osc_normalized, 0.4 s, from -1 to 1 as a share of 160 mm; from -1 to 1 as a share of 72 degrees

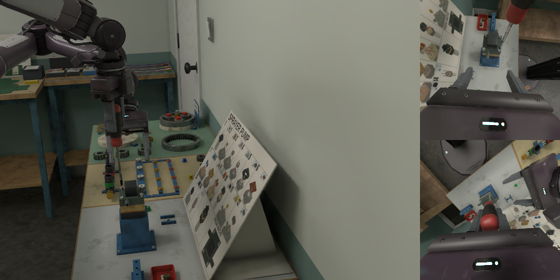R 437 84 306, 0 1 -100, 41 91 1, 29. L 455 167 188, 4 -57 -82, -100 -7 0, 78. Base. Camera 548 -1034 646, 9 94 -33, 99 -11 -3

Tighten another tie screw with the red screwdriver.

[-0.003, 0.001, -0.024, 0.000, 0.000, 0.000, 1.00, 0.000, 0.000, 0.000, 0.000, 0.000, 0.000, -0.43, 0.000, 0.000, 0.000]
